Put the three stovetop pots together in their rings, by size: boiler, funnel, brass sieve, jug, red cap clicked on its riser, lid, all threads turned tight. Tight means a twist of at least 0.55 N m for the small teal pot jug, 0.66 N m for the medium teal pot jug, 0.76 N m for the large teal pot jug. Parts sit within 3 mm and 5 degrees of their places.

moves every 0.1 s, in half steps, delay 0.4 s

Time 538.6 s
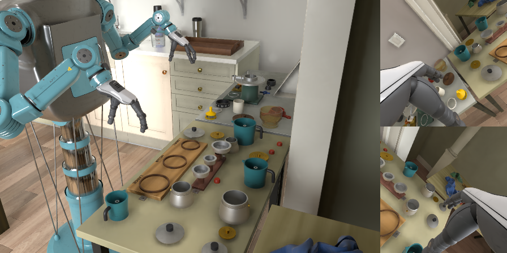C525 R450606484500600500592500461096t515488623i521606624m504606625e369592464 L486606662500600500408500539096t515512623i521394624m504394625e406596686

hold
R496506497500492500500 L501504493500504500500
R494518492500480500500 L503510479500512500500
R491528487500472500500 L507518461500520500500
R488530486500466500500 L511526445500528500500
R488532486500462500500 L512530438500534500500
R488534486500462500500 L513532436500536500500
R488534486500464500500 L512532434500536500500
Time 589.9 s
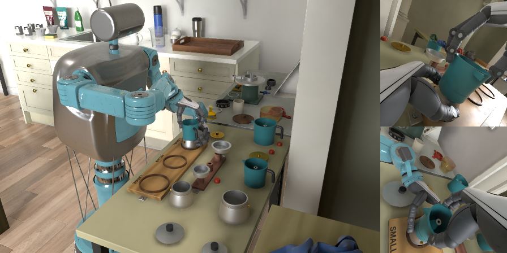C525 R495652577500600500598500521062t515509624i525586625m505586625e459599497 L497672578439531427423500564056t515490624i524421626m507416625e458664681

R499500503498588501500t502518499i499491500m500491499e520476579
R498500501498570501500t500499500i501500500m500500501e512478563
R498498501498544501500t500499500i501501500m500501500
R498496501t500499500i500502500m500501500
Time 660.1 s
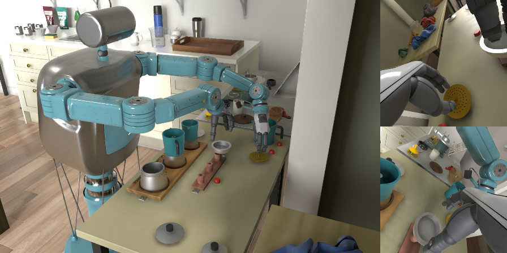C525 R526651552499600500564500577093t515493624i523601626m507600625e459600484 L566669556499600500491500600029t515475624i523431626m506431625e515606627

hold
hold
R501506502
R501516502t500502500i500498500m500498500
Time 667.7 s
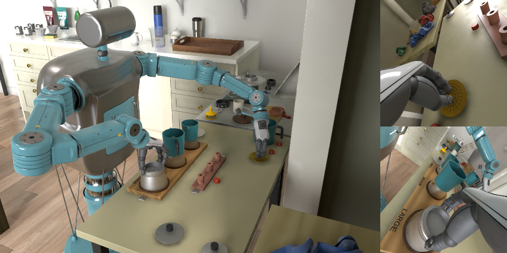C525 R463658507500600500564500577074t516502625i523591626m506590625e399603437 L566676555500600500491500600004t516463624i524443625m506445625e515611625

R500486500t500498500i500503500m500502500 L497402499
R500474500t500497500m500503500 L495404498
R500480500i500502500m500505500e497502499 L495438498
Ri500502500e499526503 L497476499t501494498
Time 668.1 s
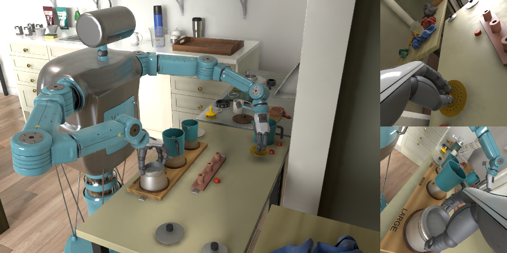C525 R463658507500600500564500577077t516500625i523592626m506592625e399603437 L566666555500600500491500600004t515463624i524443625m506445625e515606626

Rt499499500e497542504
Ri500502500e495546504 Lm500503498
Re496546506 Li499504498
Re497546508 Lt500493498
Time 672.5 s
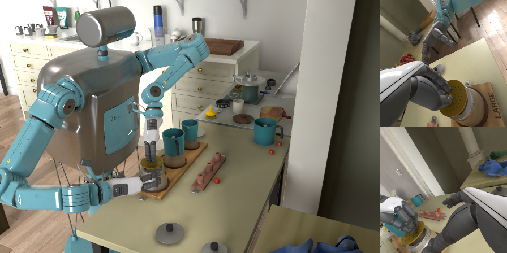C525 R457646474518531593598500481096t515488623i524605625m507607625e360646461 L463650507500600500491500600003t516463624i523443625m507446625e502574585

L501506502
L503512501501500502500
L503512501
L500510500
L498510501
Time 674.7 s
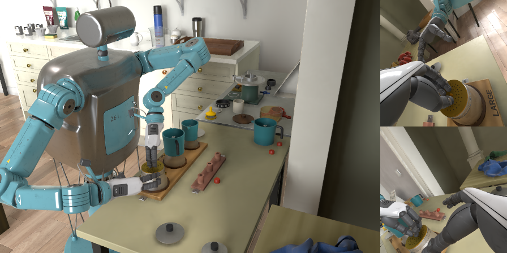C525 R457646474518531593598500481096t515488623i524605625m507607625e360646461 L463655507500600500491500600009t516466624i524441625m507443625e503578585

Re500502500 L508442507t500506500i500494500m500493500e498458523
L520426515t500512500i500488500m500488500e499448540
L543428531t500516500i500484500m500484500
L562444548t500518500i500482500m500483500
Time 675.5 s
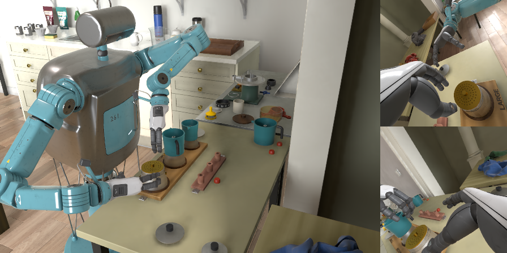C525 R457646474518531593598500481096t515488623i524605625m507607625e360646461 L470639512500600500491500600045t516483624i524423625m507422625e503567594

L584500562t500509498i500493499
L585502564i500496499
L585502564
L585500564e498528572
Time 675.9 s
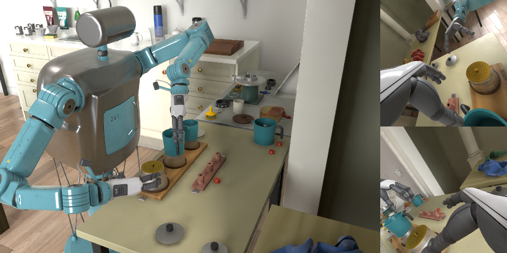C525 R457646474518531593598500481096t515488623i524605625m507607625e360646461 L487635525499600500491500600091t515506624i524399626m507400626e509567614

L584500562e495526564
L586500561e493528561
L584502562e492528553
L585500564e492526544
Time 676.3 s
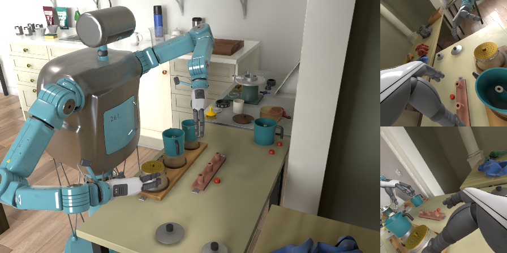C525 R457646474518531593598500481096t515488623i524605625m507607625e360646461 L506635539499600500491500600096t515513623i524394624m507394626e510573632

L585500564e493526537
L584500562e492520530
L584500562
L584500562
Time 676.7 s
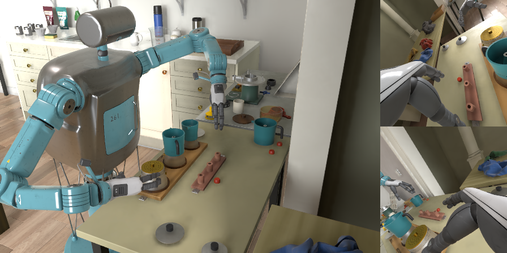C525 R457646474518531593598500481096t515488623i524605625m507607625e360646461 L524635552499600500491500600096t515513623i524394624m507394626e509579645

L585502564
L586500561
L584502562e505508491
L584504562
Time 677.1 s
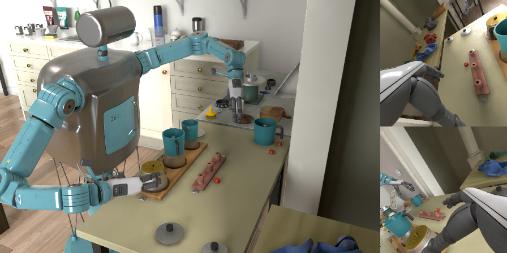C525 R457646474518531593598500481096t515488623i524605625m507607625e360646461 L542635566499600500491500600096t515513623i524394624m507394626e508583652

L584512562
L581528559
L567548548
L550560536
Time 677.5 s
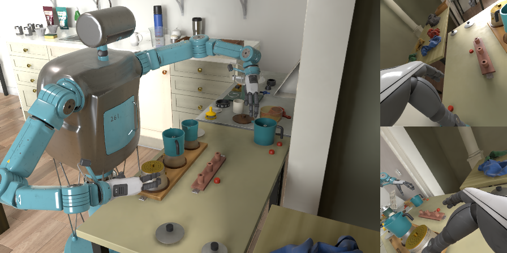C525 R457646474518531593598500481096t515488623i524605625m507607625e360646461 L560636579499600500491500600096t515513623i524394624m507394626e508587652

L528556522
L511542508
L503522501
hold
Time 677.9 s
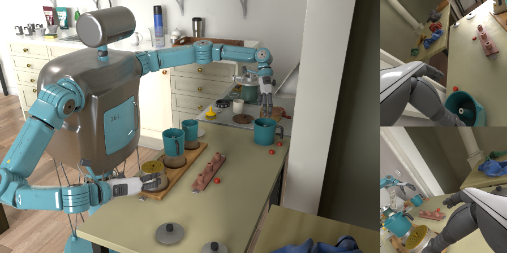C525 R457646474518531593598500481096t515488623i524605625m507607625e360646461 L575643591499600500491500600096t515513623i524394624m507394626e512592644

L500500500499500498500
L500500500
hold
hold
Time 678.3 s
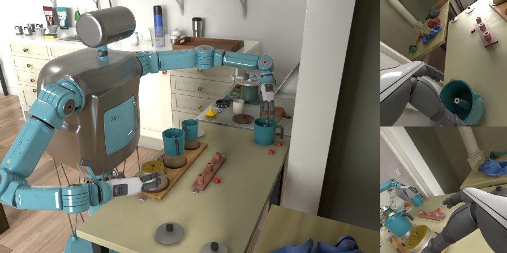C525 R457646474518531593598500481096t515488623i524605625m507607625e360646461 L578650593499600500491500600096t515513623i524394624m507394626e513598640

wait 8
Lt500504499i499495498m499497499
Lt499512494i498486492m499490494
Lt499518489i498481487m498482488
Lt501518487i498482486m498482486
Lt500512489i499487489
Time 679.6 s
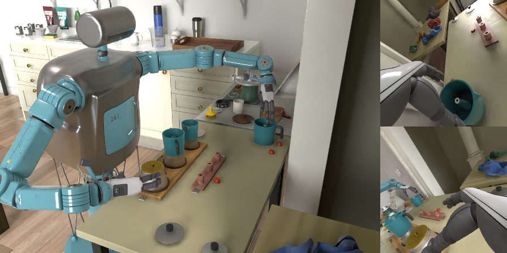C525 R457646474518531593598500481096t515488623i524605625m507607625e360646461 L578650592500600500491500600096t515513623i524394624m507394626e513598641

Lt501507494i499493493m499492493
Lt499503497
Lt498501499
L500502500t500497503i500507506m500504504
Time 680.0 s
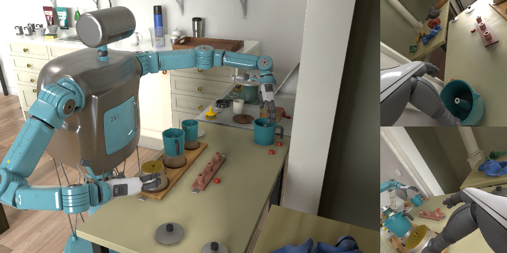C525 R457646474518531593598500481096t515488623i524605625m507607625e360646461 L578650592500600500491500600096t515532611i522375612m505376613e513598641

L502508499t501491507i500513510m500510509
L503516501t501488509i500514510m500512510
L503526501t500489507i500508505m500513509
L500532500t500492505i500507505m500512508
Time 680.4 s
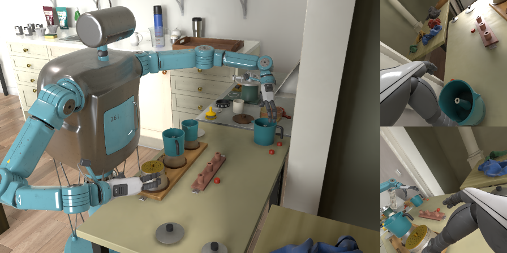C525 R457646474518531593598500481096t515488623i524605625m507607625e360646461 L578650592500600500491500600096t514536607i521370607m504370608e513598641

L499532498i500504503m500506504e502508495
L500530500t500496502i500505503m500506503
L500520500t500496502i500506503
L500514500t500500499i500506503m500506502
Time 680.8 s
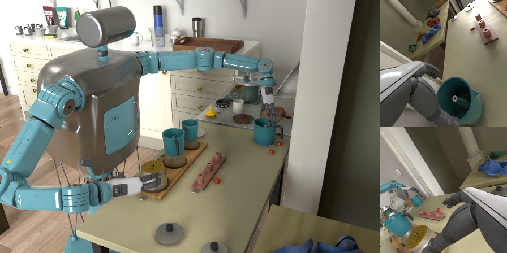C525 R457646474518531593598500481096t515488623i524605625m507607625e360646461 L578655593500600500491500600096t515524616i521384618m504384620e513599640

Lt500499501m500505502
L500502500t500499501i500504502m500505501
Li500503502m500504501
Lt500495503i500503502m500505500
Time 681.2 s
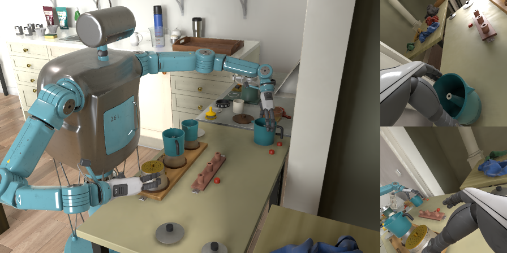C525 R457646474518531593598500481096t515488623i524605625m507607625e360646461 L578660592500600500491500600096t515518619i521390622m504391624e513601639

Lt500495503i500499500m500505500
Lt500494503m500504500
Lt500499500m500505500
Lt500497501i500501500m500501500
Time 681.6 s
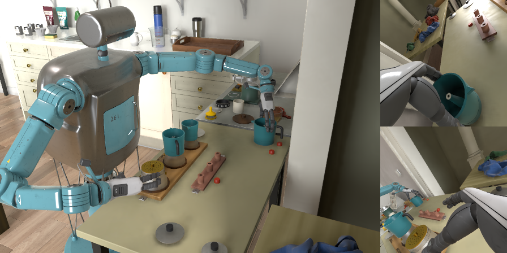C525 R457646474518531593598500481096t515488623i524605625m507607625e360646461 L578660592500600500491500600096t515517620i521394624m504397625e513602639

Lt500480505i500512504m500507501
Lt501462506i500523505m500512500
Lt501453503i499528504m500517499
Li499528504m500517499
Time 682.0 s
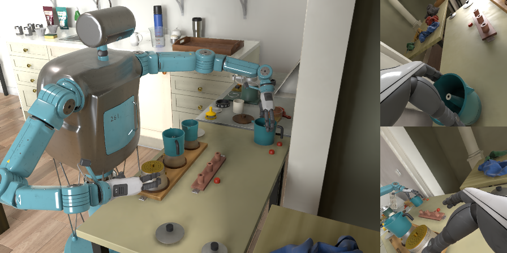C525 R457646474518531593598500481096t515488623i524605625m507607625e360646461 L578660592500600500491500600096t515515622i521393624m504401625e513602639

Lt501453502i499529504m500517499
hold
Lt502453502
hold
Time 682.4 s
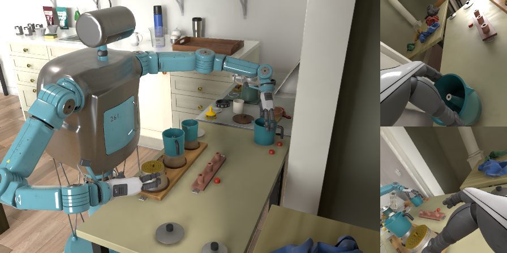C525 R457646474518531593598500481096t515488623i524605625m507607625e360646461 L578660592500600499491501600096t515511623i521397625m504402626e513602639

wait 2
R504496514 L501490502
R506494528 L501470502
R509512542 L503438501502498499500
R508536549 L500412500
R508558545502500499500 L499398498500498500500
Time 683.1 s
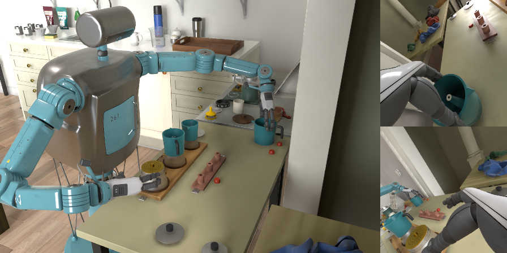C525 R457646474518531593598500481096t515488623i524605625m507607625e360646461 L578660592500600499491501600096t515512623i522397625m504403626e513602639

R507572539 L496394497500498500500e496448502
R507572543 L489394490500496500500e494444505
R509562551 L475400481e490448511
R510548555 L456414468500498500500
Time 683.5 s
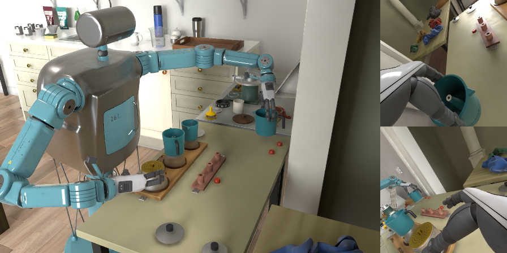C525 R459651483518531594598500482096t515488623i524605625m507607625e359648464 L578646593500600500490500600096t515512623i522398625m503403626e513596641

R509536553 L438434454500496500500i497526504m502516499
R508524549 L425458445500496500500
R508518545 L418476439
R508512536 L416490438498498501500e484480523
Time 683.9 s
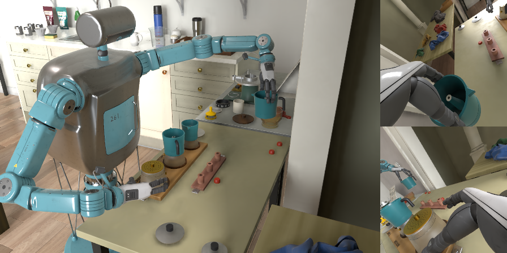C525 R461665493518530594598500482096t515488623i524605625m507607625e359654471 L575624590500600500488500599096t515512623i522398625m503403626e512586642

R506508526t500504502i500497501m500497500 L415496436
R502504514t500507502i500495501m500495500 L413500437501498502500
R501502506 L415500436501496502500
Ri500502500m500495500 L415498436
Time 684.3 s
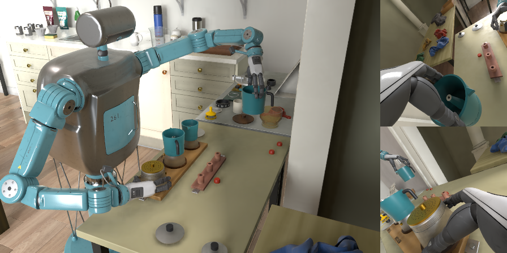C525 R463670503518530594598500482096t515488623i524605625m507607625e360658476 L559617578500600501486499599096t515512623i521398626m504403626e508580649

Rt500501500m500495500 L415498436498498501500e500474480
Rm500495500 L415498436e499468474
Ri500501500m500500499 L415498436500498500500e501470469
Rt500517503i500492502m500493500 L415500436500496500500e501468460
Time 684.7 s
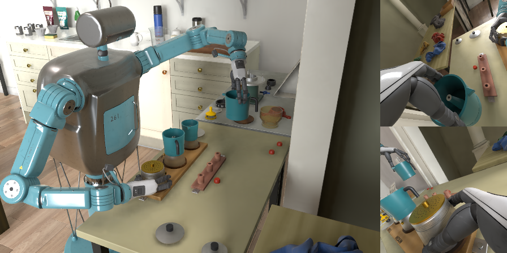C525 R463671506518530594598500481095t515491624i524600626m506602625e360659478 L541617564500600501483499599096t515512623i521398626m504403626e506576651

Rt500535503i499483504m500485500 L415498436e498462454
Rt501547499i499477503m499478499 L415498436e497460446
Rt501543499m499476499 L415498436498498501500e495462438
Rt501542498 L415498436498496501500e490460432
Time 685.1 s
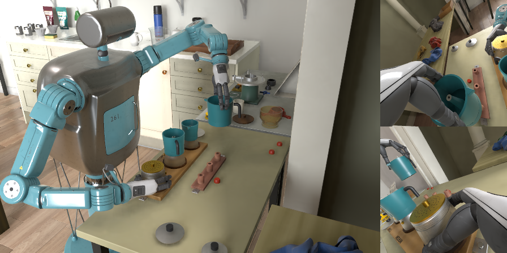C525 R463671506518530594598500482094t515492624i524603625m507599625e360659478 L522617550500600501482499598096t515512623i521398626m504403626e506571646

Rt501543498 L415498436e486460427
L417498435500498500500e480460421
L416498438500498500500e475462419
L416500438501496502500e470466417
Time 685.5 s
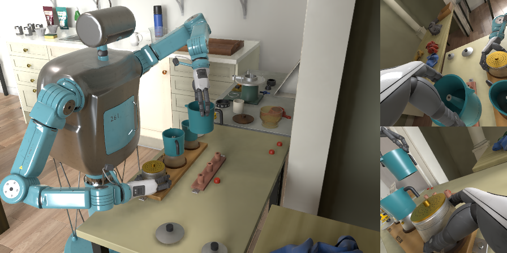C525 R463671506518530594598500481086t516497625i524597627m506599625e360659478 L504617537500600500480500598096t515512623i521398626m504403626e505562634

L415502436e464470415
L417512437498498501500e460476415
L421524440497496499500
L435544451
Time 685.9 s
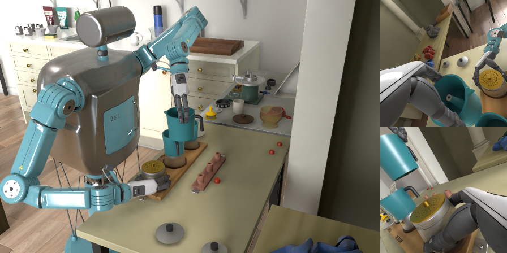C525 R463671506518530594598500481086t516498625i524597626m506599625e360659478 L486617523500600501478499598096t515512623i521398626m504403626e501554618

L452558463500498500500
L474556481
L489542494498498501500
L497522499e509516491
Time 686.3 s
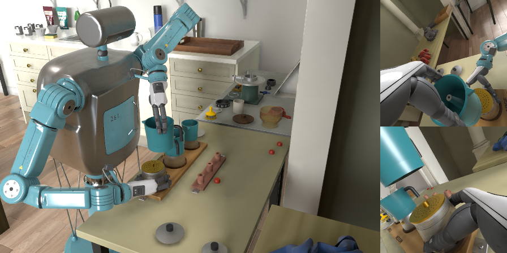C525 R463671506518530594598500481086t516498625i524598626m506599625e360659478 L468621510500600500476500597096t515512623i521398626m504403626e493548599

Lt500452502m502516499
hold
Rt500542498m500476498
L501500502
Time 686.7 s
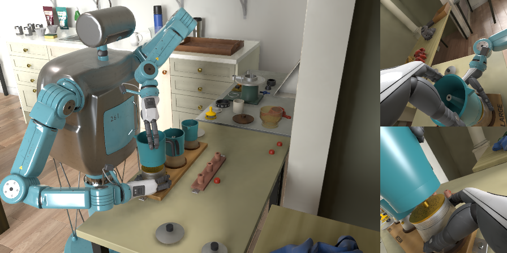C525 R463671506518530594598500481086t516498625i524598626m506599625e360659478 L463631506500600500474500597096t515512623i521398626m504403626e490551588

L500514500e511516495
L500526500e522534490
L500522500e515528491
L500514500t503452503
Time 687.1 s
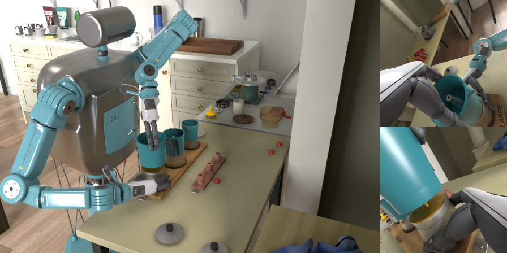C525 R463671506518530594598500481086t516498625i524598626m507599625e360659478 L463632506500600500474500597096t514512623i521398626m504403626e491553588

L498508501
L498508501502500499500
L500508500e507512497
L500510500e513518499
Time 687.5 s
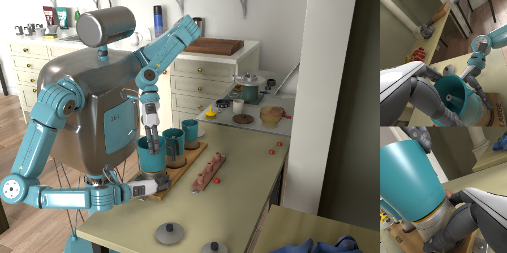C525 R463671506518530594598500481086t516498625i524598626m507599625e360659477 L463636506500600500474500597096t514512623i521398626m504403626e494557586

L502510499e515522499
L502512499e513520499
Li497524503
hold
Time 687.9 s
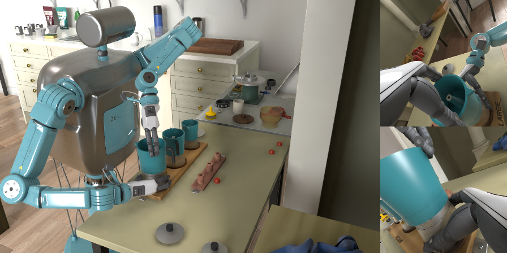C525 R463671506518530594598500481086t516498625i524598626m507599625e360659477 L463638506500600501474499597096t515512623i521398626m504403626e494559585

hold
hold
L500502500500524500500
L498502501500550500500e519510522
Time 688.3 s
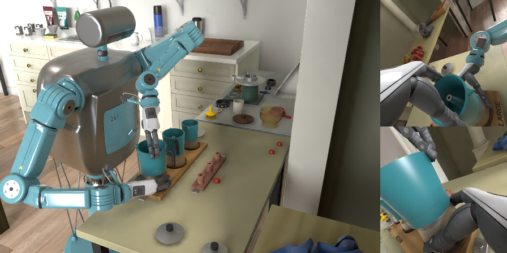C525 R463671506518530594598500481086t516498625i524597626m507599625e360659477 L464640506500600501474500597096t515512623i521398625m504403626e496563585

L499502503501564502500e517508523
L498500501503568501500
L498500501502570499500e539566513
L499500503502574499500t499452502i499525504
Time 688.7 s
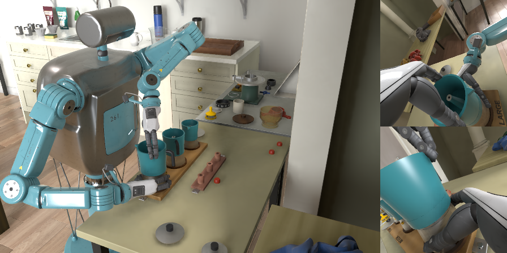C525 R463671506518530594598500481086t516498625i524598626m507599625e360659477 L463640506500600500486500599096t516512623i520398625m504403626e498563586

L500500504502578499500
L497500504502582499500
L498500505502592499500
L500500504501604497500e477564442
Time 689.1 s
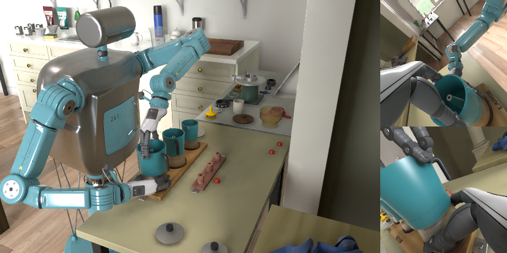C525 R463671506518530594598500481086t516498625i524598626m507599625e360659477 L463640507500600500534500594096t516512623i520398625m504403626e503570590

L500500504501608497500
L500500504501604497500t499469504i499516503m501511499e447518421
L502500504499586498500t500493502i500503501m500503500
Rt499541498m499475498 L501500502499562498500t501500500i500499500m500499500
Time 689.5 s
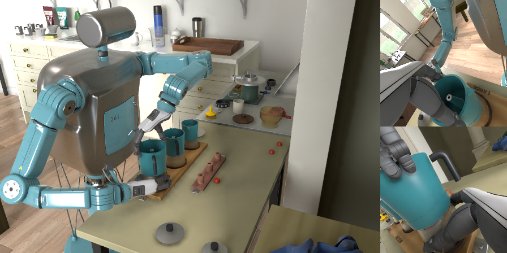C525 R463671506518530594598500481086t516498625i524597626m507599625e360659477 L463640507499600500583501556096t515512623i520397625m504403626e507590587

L501498502501532497500t500501499i500498499m500498500
L501492502t500501499i500497499m500497500
L501474502t499501499i500496499m500497500
L500464500501494497500t500504497i500492496m500492499
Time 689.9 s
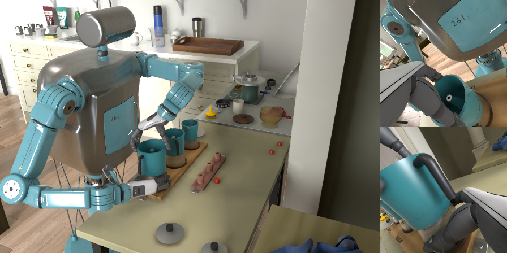C525 R463671506518530594598500481086t516498625i524597626m507599625e360659478 L463640508498600500600502491096t515514623i520398625m504403626e498597573

L499476498501472497500t500503498i501494497m500490497e516478521
L499492498499448498500t500501500e535486541
L501500497500424500500t500499501e547488562
L500500496500408500500
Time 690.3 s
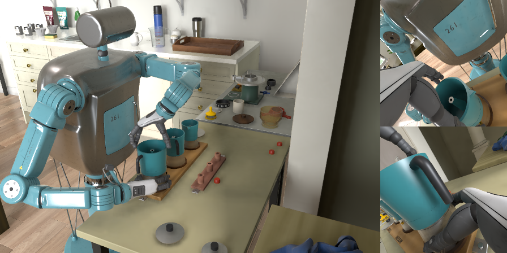C525 R463671506518530594598500481085t516498625i524597626m507599625e360659477 L463636508499600500598501483096t516515621i520395624m504399626e495595569

L500500496500402500500
L498500496498402501500e525442563
L500500496498406501500
L501498497500412500500
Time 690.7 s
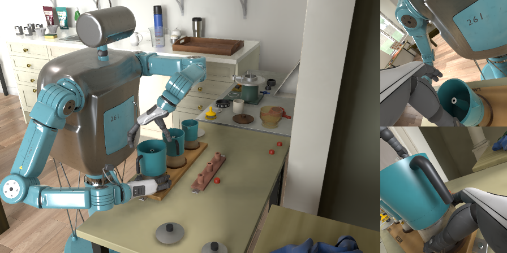C525 R463671506518530594598500481085t516498625i524597626m507599625e360659477 L463634508501600501597499526096t516517621i521390622m504390623e501592577

L501500497500418500500e464390513
L501500497498422501500
L501500497499424503500
L502500499501422502500e460454481
